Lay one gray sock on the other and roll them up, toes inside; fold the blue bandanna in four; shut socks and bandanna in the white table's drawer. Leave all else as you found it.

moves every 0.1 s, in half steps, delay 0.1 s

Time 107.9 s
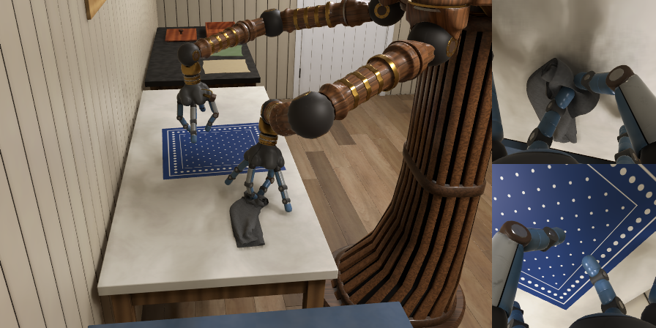C528 R457694684509600500400509504040t500471679i646500657m500530679r354500657e530611753 L510718600482596479563528573007t500514676i628500671m500487675r373500672e540613519

Li493500504
Li497500501
Li498500501m500505498
L499490496509500491500i497500501
L495480491520498481500i496500502
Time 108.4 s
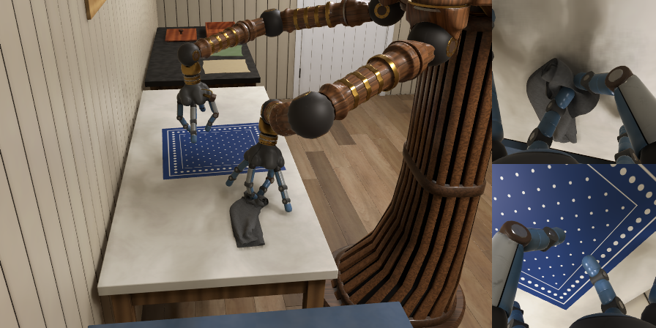C528 R457694684509600500400509504040t500471679i646500657m500530679r354500657e530611753 L510718600482596479563528573006t500513676i623500674m500487675r373500672e540613519

L490474487527498478500i496500502m500505498
L488472485529498478500t500497498i496500501
L488474485527496478500i497500501e537496459
L488478485527494478500
L486480486528492480500m500504498
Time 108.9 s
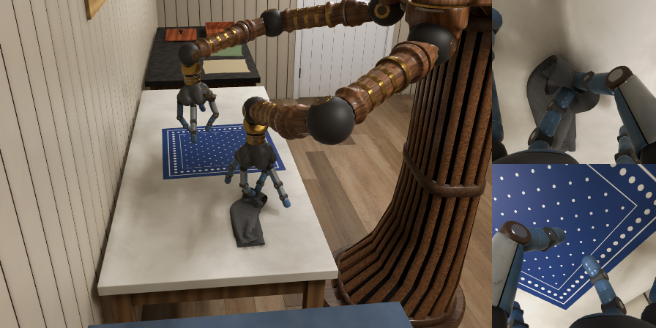C528 R457694684508600500400508504040t500471679i646500657m500530679r354500657e530611753 L508712598501600502564498577005t500513676i616500677m500489675r373500672e550611507

L486484486530490480500
L488486485530490480500
L488488483528492480500
L488490483528490480500
L488494485528488482500e522536497
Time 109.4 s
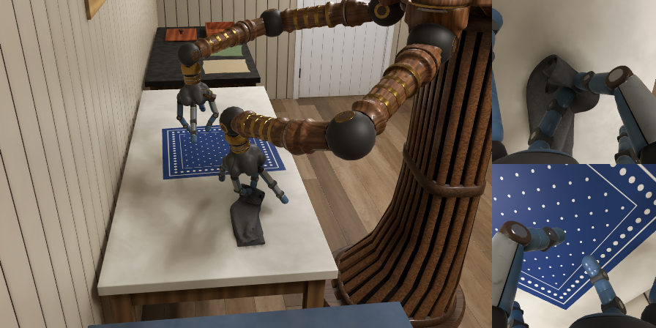C528 R457694684508600500400508504040t500471679i646500657m500530679r354500657e530611753 L505708594519594529554465577004t500513676i616500677m500490675r373500672e561618500

L490500483528488484500
L491504481526486484500
L492506483526482484500
L494510483526482486500
L493514481517480492500
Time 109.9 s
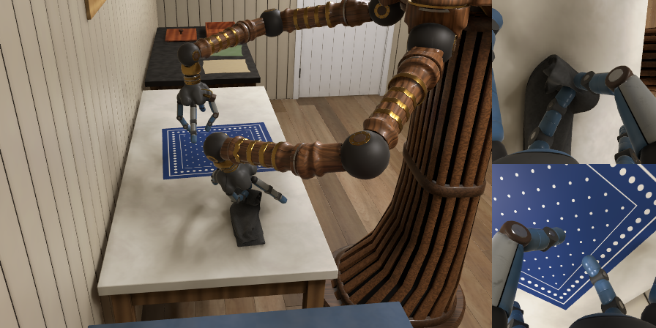C528 R457694684508600500400508504040t500471679i646500657m500530679r354500657e530611753 L501707590528578556536438570004t500513676i616500677m500490675r373500672e570630498

L493516477506476497500
L495516476496474501500
L496514472490474503500e528494480
L498510470488476504500
L500506470488478502500
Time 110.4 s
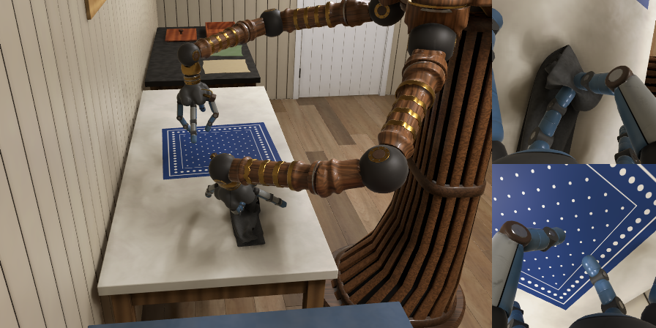C528 R457694684509600500400509504040t500471679i646500657m500530679r354500657e530611753 L499712584516575565518433572004t500513676i616500677m501490675r373500672e580635495

L500504472488478502500
L500502472488478502500
L502500482492486503500
L501498494
L502498502500500500500
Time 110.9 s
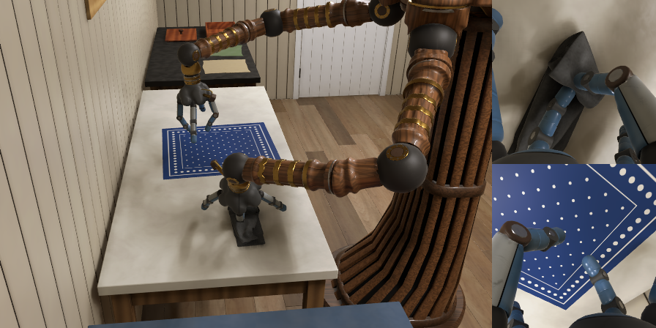C528 R457694684509600500400509504040t500471679i646500657m500530679r354500657e530611753 L498714576503581559504441581004t500513676i616500677m501490675r373500672e588632490

hold
hold
hold
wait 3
Lt500498499i501500499m499503498r499500499
Lt500503501i511500494m499496501r493500495
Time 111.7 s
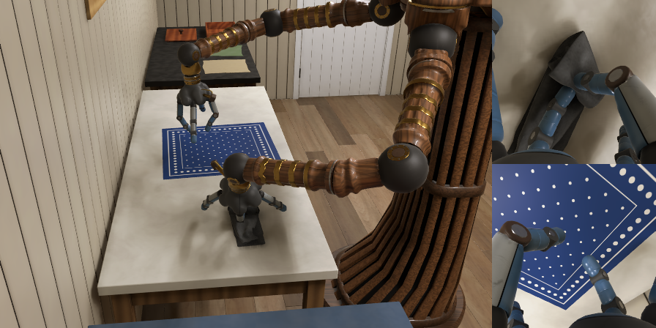C528 R457694684509600500400509504040t500471679i646500657m500530679r354500657e530611753 L498714576503581559504441581004t500513676i616500677m501490675r373500672e588632490

Lt500511502i521500488m499487503r490500493
Lt500514503i521500487m499484504r488500491
Li516500489m500487503r489500492
Lt500505501i511500491r491500492
Li507500494
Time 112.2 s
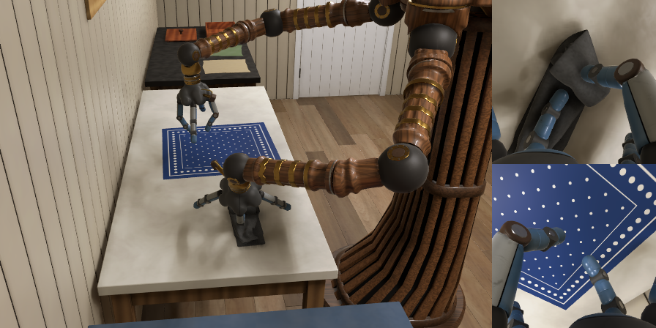C528 R457694684509600500400509504040t500471679i646500657m500530679r354500657e530611753 L498714576503581559504441581034t500527679i640500662m500474678r358500661e588632490

Lr496500497
hold
Lr497500497
L502488500494500501500
L501464494480500501500
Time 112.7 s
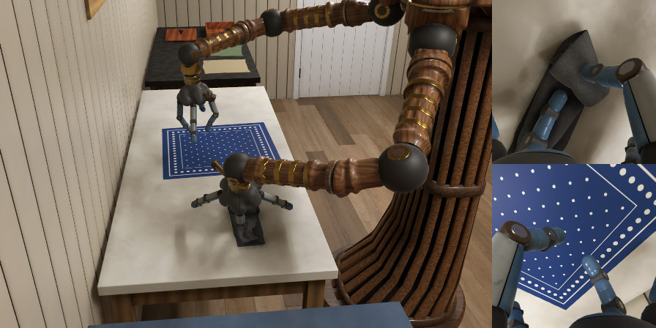C528 R457694684509600500400509504040t500471679i646500657m500530679r354500657e530611753 L498713575503581558504442581036t500528679i645500658m500472679r354500658e588632490

L501448492468500502500e454414488
L502448500464502503500
L503460510464508505500
L504474518467512506500
L505484522469516506500
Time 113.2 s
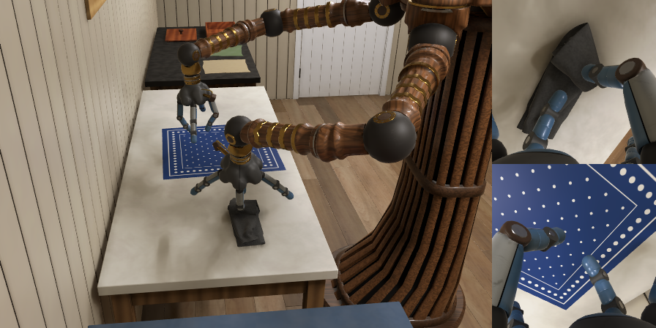C528 R457694684509600500400509504040t500471679i646500657m500530679r354500657e530611753 L498703574501595532509468595036t500528679i645500658m500472679r354500658e577612487

L505488526469518506500
L506490529469518508500e427454542
L508492531469518506500e426458548
L508492533469518506500e424460554
L506492533469518508500
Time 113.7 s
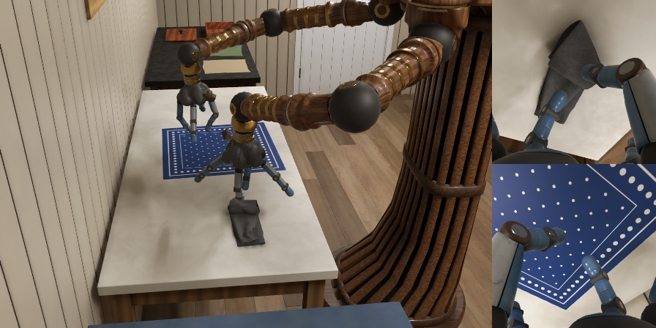C528 R457694684509600500400509504040t500471679i646500657m500530679r354500657e530611753 L499700581497600502526499597036t500528679i645500658m500472679r354500658e560598496

L506492531469518508500
L508492529469516506500
L507494525474514505500
L504496516486508504500
hold
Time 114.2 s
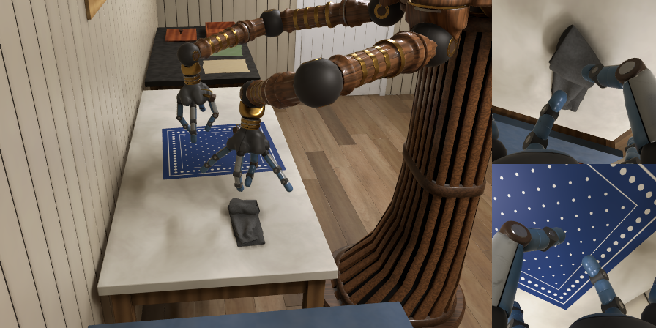C528 R457694684509600500400509504040t500471679i646500657m500530679r354500657e530611753 L500699587489597477539525588036t500528679i645500658m500472679r354500658e542591512

hold
hold
hold
L502534514500512500500t500495500m500504500e486522520
L501568526500524500500t500497499i500500501m500503499r501500501e480536529
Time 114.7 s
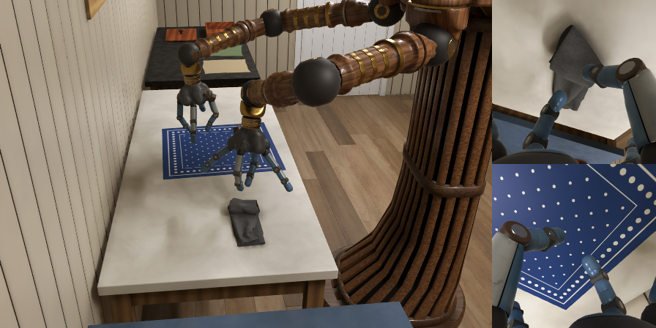C528 R457694684509600500400509504040t500471679i646500657m500530679r354500657e530611753 L500700588489597477540526588036t500528679i645500658m500472679r354500658e541591514

L503566522500518500500t500494497i497500503m500508496r505500504
L503550510500508500500t500499500i500500501m499500500r499500500
L503542506t500498500i499500501m500503500r499500500
L504536501t500496499i496500503m500506498r504500504
L504522499t500500501i501500499m500499501r499500499
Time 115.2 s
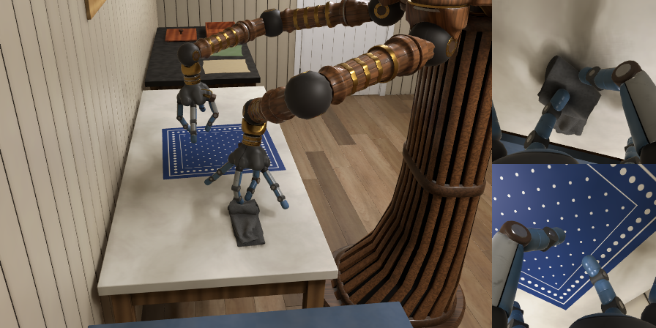C528 R457694684509600500400509504040t500471679i646500657m500530679r354500657e530611753 L500716592487597478550526583025t500522678i644500660m500478677r355500658e538600519

Lt500501500m500499500
Lt500498499i504500497m500503499r499500499
Lt500494497i497500502m500508496r504500503
Li492500507r507500506
Li492500506r507500506
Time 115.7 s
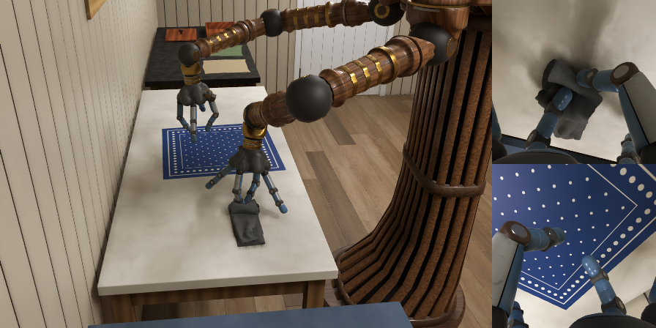C528 R457694684509600500400509504040t500471679i646500657m500530679r354500657e530611753 L500718591487597478550526583013t500517676i640500662m500484674r362500664e538602519

Li492500506r505500504
Lt500499500i492500505r505500503
Li492500505m500501500r503500502
Li492500505r503500502
Li492500505m500502500r505500503
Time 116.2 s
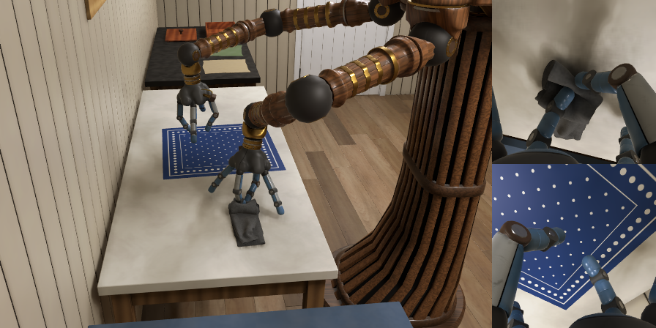C528 R457694684509600500400509504040t500471679i646500657m500530679r354500657e530611753 L500718591487597478550526583009t500515675i628500671m500487673r370500670e538602519

L502496500502500500500t500499500r503500502
L501484494513498492500r502500501e515490478
L500470488524496487500t500498500m500502500r502500501e534488455
L498464484530494484500e547492443
L500468482532494484500t500498499r502500501
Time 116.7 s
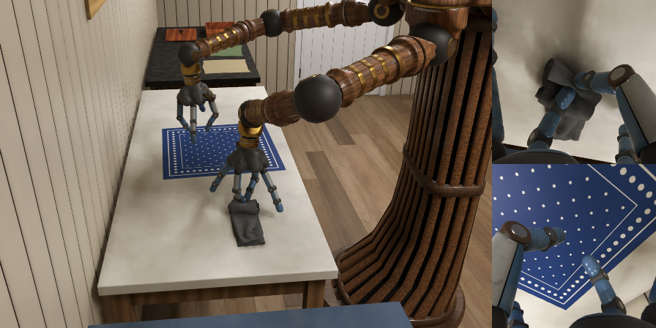C528 R457694684509600500400509504040t500471679i646500657m500530679r354500657e530611753 L500714590494599489550512586006t500514676i621500675m500489674r375500673e543600513

L499472480530492484500t500498499m500502499r502500501
L499476480530490484500t500498499r502500501
L499478480530488486500r502500501
L501480478531488488500r502500501
L501482478531488488500r502500501e550530467
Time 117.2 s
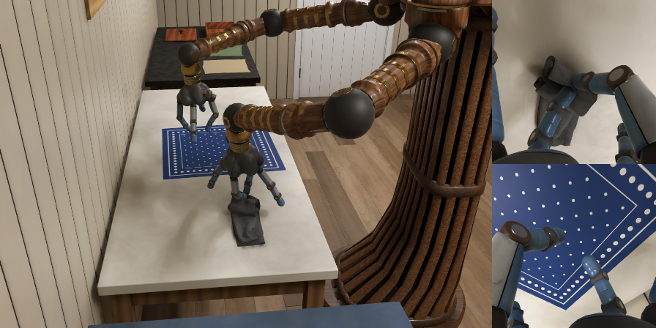C528 R457694684509600500400509504040t500471679i646500657m500530679r354500657e530611753 L500707586508598519541480589004t500512675i621500675m500489674r378500674e558603499

L501484476530486486500r502500501
L501488476530486486500r502500501
L501490476531486490500
L503498475529484492500r502500500
L505504475527482492500
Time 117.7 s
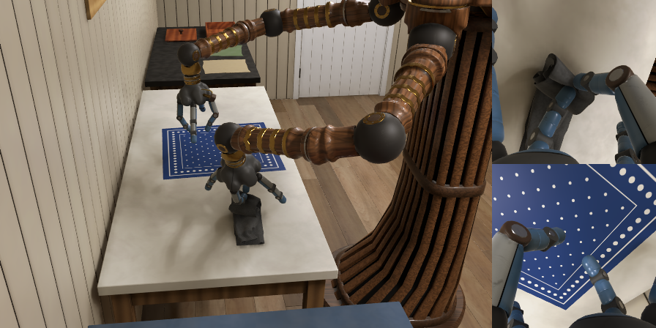C528 R457694684508600500400509504040t500471679i646500657m500530679r354500657e530611753 L500703579514587548526450583003t500512675i621500675m500489674r380500676e573614490

L505508477526480495500r502500501
L505510475526478495500r503500501e552552495
L507514473520476495500e550542495
L506518471512474496500m500502500e550534493
L508522467502472500500e549518489
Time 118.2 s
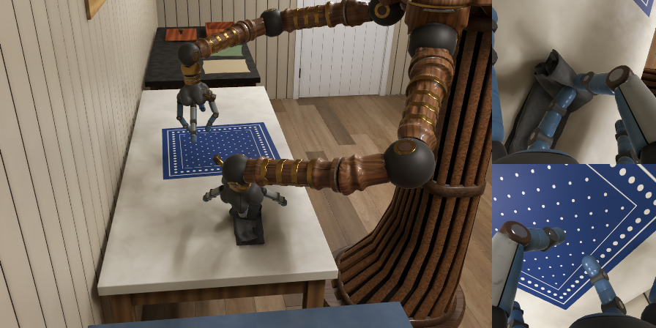C528 R457694684508600500400508504040t500471679i646500657m500530679r354500657e530611753 L501706572505573568506432573003t500512675i621500675m500490673r385500677e590627487

L509524464494468501500t500499500
L509516462488468500500t500498500
L509510460486468498500m500502499
L509506459488468498500
L507506463488470498500t500498499m500503499e524470483
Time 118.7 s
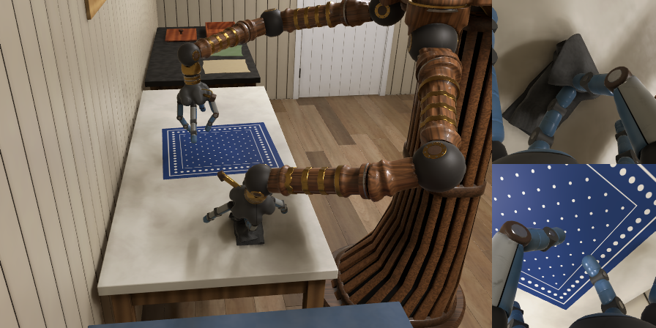C528 R457694684509600500400509504040t500471679i646500657m500530679r354500657e530611753 L502712561486578561482438576001t500511676i621500675m500491674r385500677e604627482

L505502477492482499500e509480491
Le498494498
hold
Lt500497499
hold
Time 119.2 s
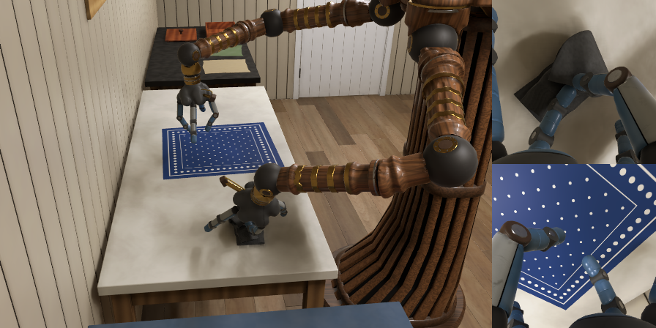C528 R457694684509600500400509504040t500471679i646500657m500530679r354500657e530611753 L502712557481581556473441576001t500511676i621500675m500491674r385500677e608623480

Lt500498499
Lt500503500i506500496m500497500r492500496
Lt500512502i513500492m500487503r479500489
Lt500517503i522500485m500481504r476500486
Lt500514503i519500486m500483504r481500487
Li510500492r489500491
Li505500496r493500494
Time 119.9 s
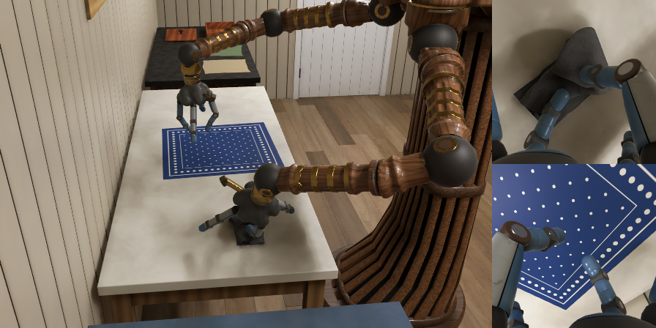C528 R457694684509600500400509504040t500471679i646500657m500530679r354500657e530611753 L502712557481581556473441576033t500527679i641500662m500474678r361500663e608623480

hold
hold
Li502500498
L502494502498500500500
L503474496485500496500
L505454491473500492500
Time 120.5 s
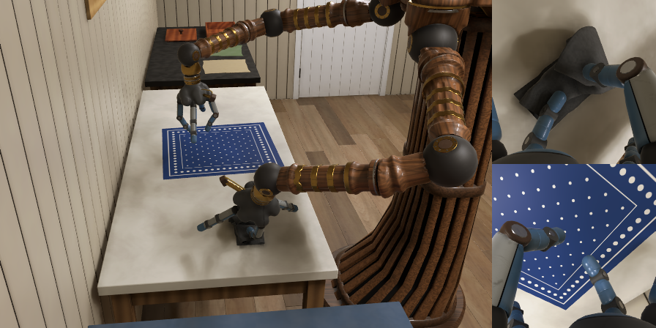C528 R457694684509600500400509504040t500471679i646500657m500530679r354500657e530611753 L502712557481581555473441577040t500529679i644500659m500470679r353500657e608622480

L504448497468500490500i503500497
L503456506468502488500
L500470514468504490500e412422518
L497482523468506490500
L496488529468508490500
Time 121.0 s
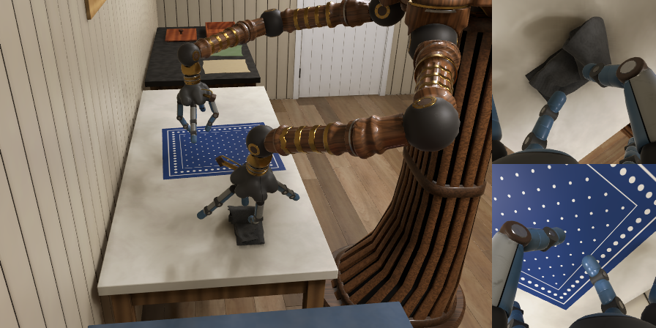C528 R457694684509600500400509504040t500471679i646500657m500530679r354500657e530611753 L503702556489595530470468590040t500529679i644500660m500470679r353500657e592599479

L494490533469510492500
L495492535467508492500
L495494537467508492500e397464562
L493494537469508492500e397466572
L493494537469508492500e400476580
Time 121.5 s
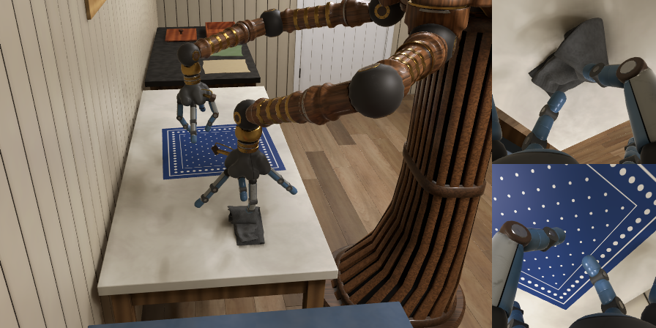C528 R457694684509600500400509504040t500471679i646500657m500530679r354500657e530611753 L501700563498600501476499597040t500529679i644500660m500470679r353500657e566586491

L495494535467508492500
L494496533469508492500
L497496523481506494500
hold
hold
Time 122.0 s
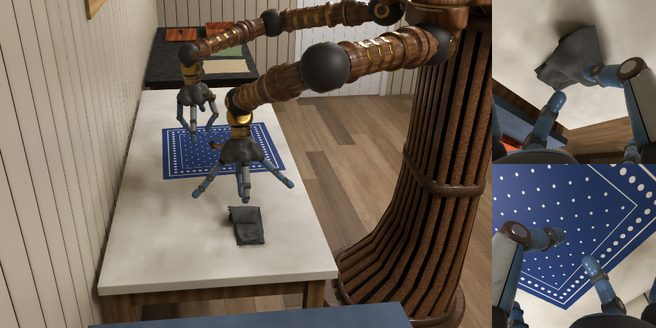C528 R457694684509600500400509504040t500471679i646500657m500530679r354500657e530611753 L499699571504597475484526595040t500529679i644500660m500470679r353500657e545581510

hold
hold
hold
L503510510498514500500t500494500i502500498m500505500
L504522518496528501500
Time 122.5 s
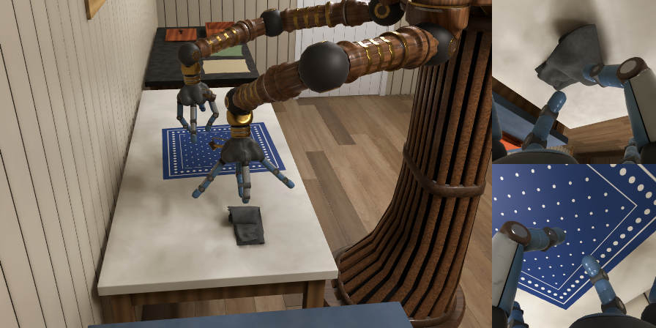C528 R457694684508600500400508504040t500471679i646500657m500530679r354500657e530611753 L499699571504597474484526595040t500529679i644500660m500470679r353500657e544581510

L505526522494532501500m500505500
L505526522494530501500t500496498m500506498r501500501e474508532
L505526520494530501500t500500499i505500496m500502500r501500500
L504526518494530501500t500501500
L504530512496520501500i502500498r499500499e491540509
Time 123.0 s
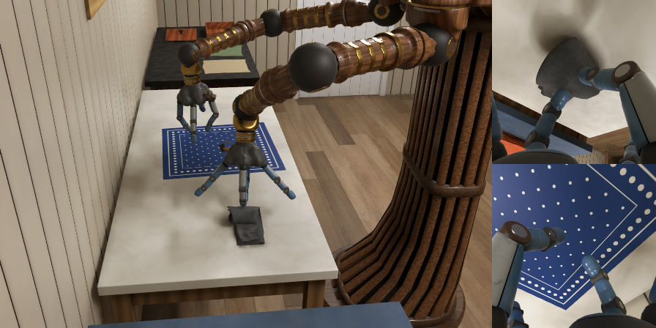C528 R457694684509600500400509504040t500471679i646500657m500530679r354500657e530611753 L500706576496595469511531594025t500522678i644500660m500477678r355500658e539584517

L503536508498510500500r495500496e502562498
L503540504r495500496e504560497
L502536500e506554497
L504522501e506540497
L504506501e502516500
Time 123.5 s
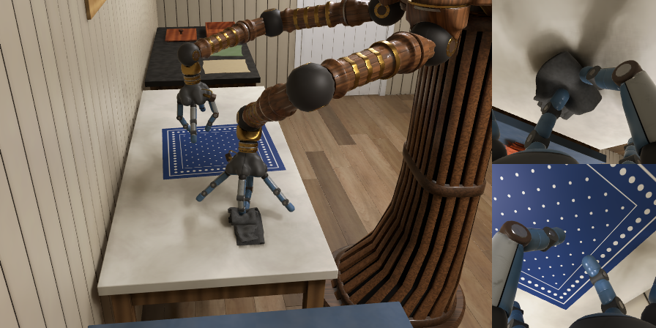C528 R457694684509600500400509504040t500471679i646500657m500530679r354500657e530611753 L500716577493594468521533592028t500524679i646500658m500476679r354500658e539597517

Le498502502
hold
hold
Lt500497500
Lt500495500
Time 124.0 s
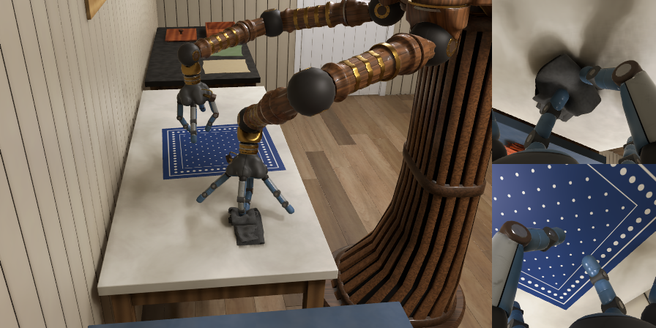C528 R457694684509600500400509504040t500471679i646500657m500530679r354500657e530611753 L500717577493594467521533592028t500524679i646500658m500476679r355500659e539598517

Lt500495500
Lt500495500
Lt500495500
Lt500495500
Lt500495500
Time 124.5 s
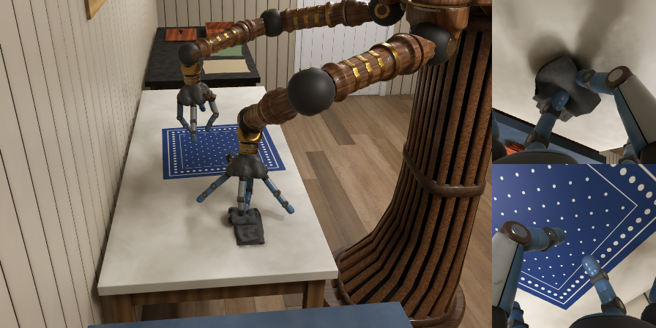C528 R457694684509600500400509504040t500471679i646500657m500530679r354500657e530611753 L500717577493594467521533592021t500516679i646500658m500476679r355500659e539598517

Lt500494500
Lt500494500
Lt500494499
Lt500493499
Lt500493500
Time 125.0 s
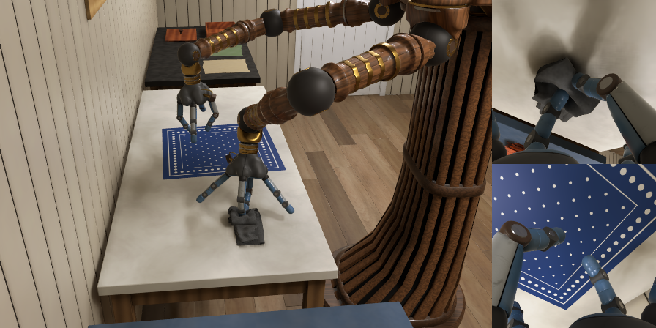C528 R457694684509600500400509504040t500471679i646500657m500530679r354500657e530611753 L500717577493594468521533592013t500508680i646500658m500476679r355500659e539598517

Lt500494500m500502499r499500499
Lt500495496i498500502m500508497r501500500
Lt500493494i493500506m500513495r504500503
Lt500493494i493500506m500515494r507500506
L502502500i492500506r506500505
